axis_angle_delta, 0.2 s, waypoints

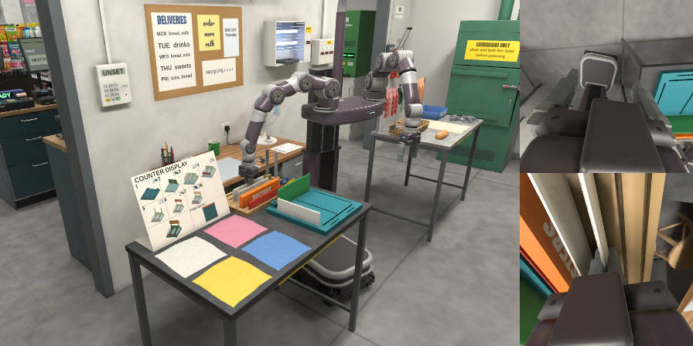R 8 -635 49, 1 0 -100, -96 -27 -1, 10. L 458 -25 224, 0 0 -100, 0 -100 0, 94. Base. Camera 1468 -1558 832, -77 52 -37, 56 83 -1

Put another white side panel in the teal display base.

right position: 0.0 0.0 3.3; rotation: -0.95 -0.26 0.15 0.1; gripper: 0.0
left position: 0.1 -0.1 0.0; rotation: -0.86 -0.50 0.02 0.1
base: 0.0 0.0 0.0
